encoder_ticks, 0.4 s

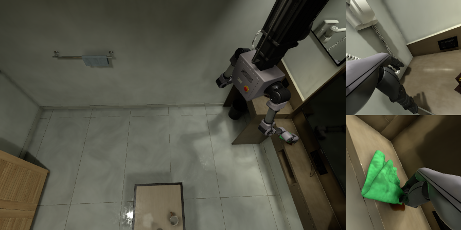R joints -4 15 65 6 -12 -12, 447 -443 768, 22 -30 -93, 97 17 18, 0, tips 12 41 124, 21 52 126, 5 49 126, -11 47 122, -28 48 109. L joints -17 5 130 -12 -63 28, 416 322 1046, 29 -1 -96, -89 -37 -27, 96, tips 15 12 123, 26 -105 124, 5 -106 125, -16 -106 122, -40 -102 103. Torso joints 606. Base. Camera -940 -609 2362, 22 47 -86, 92 -38 3
2008,2220,2784,2113,1914,1909,0,12,41,124,21,52,126,5,49,126,-11,47,122,-28,48,109,1855,2110,3532,1916,1328,2370,96,15,12,123,26,-105,124,5,-106,125,-16,-106,122,-40,-102,103,606,0,0,2048

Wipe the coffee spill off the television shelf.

1998,2278,2776,2283,1920,1786,0,21,81,101,19,26,113,5,36,118,-11,47,122,-29,49,109,1855,2108,3533,1915,1328,2370,96,15,12,123,26,-105,124,5,-106,125,-16,-106,122,-40,-102,103,606,0,0,2048
